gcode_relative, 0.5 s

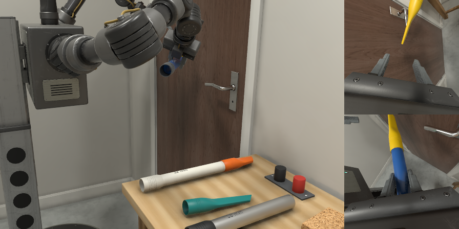R 407 -318 307, 18 70 -69, 74 -56 -37, 31. L 475 -70 385, 64 -36 -67, -59 33 -74, 60. Camera -120 -1329 463, 43 85 -29, 89 -45 1

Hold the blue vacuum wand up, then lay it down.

T1 G91 G1 X-36.6 Y-92.9 Z-62.6 A-3.2 B-2.6 C-8.6 S0.0
